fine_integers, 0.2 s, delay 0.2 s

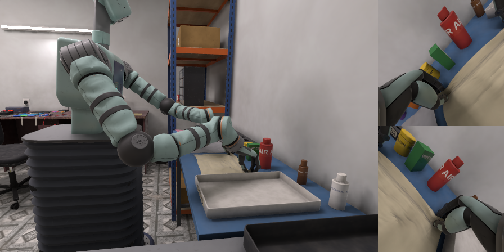R 583 -242 13, 8 -1 -100, 100 0 8, 0, tips 14 37 103, 18 48 105, 3 49 104. L 586 -33 14, 9 1 -100, -100 1 -9, 0, tips 13 -37 102, 17 -49 104, 3 -48 103. Base. Camera 278 -865 308, 14 97 -19, 99 -14 1
58297,-24191,1271,21808,21763,808,0,1361,3673,10286,1840,4820,10497,314,4907,10402,58588,-3251,1406,-21666,21832,-873,0,1323,-3689,10207,1722,-4867,10408,319,-4803,10342,0,0,0

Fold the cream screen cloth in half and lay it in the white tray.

58826,-24161,1046,22136,22084,247,0,1356,3669,10237,1740,4566,10396,313,4912,10455,59072,-3161,1039,-22006,22168,-259,0,1329,-3491,10207,1726,-4725,10365,319,-4952,10440,17,-1,2
